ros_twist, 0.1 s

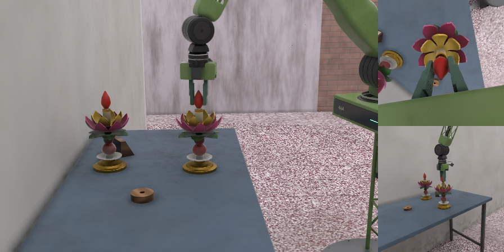R 743 -12 980, 0 0 -100, -90 44 0, 31. Base. Camera 1171 1495 1333, -24 -93 -26, -97 26 -2

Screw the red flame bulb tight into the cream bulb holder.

twist: {linear: {x: 0.000, y: 0.000, z: 0.000}, angular: {x: 0.00, y: 0.00, z: -1.50}}
gripper: {position: 0.027}
cmd_vel: {linear: {x: 0.000, y: 0.000}, angular: {z: 0.00}}
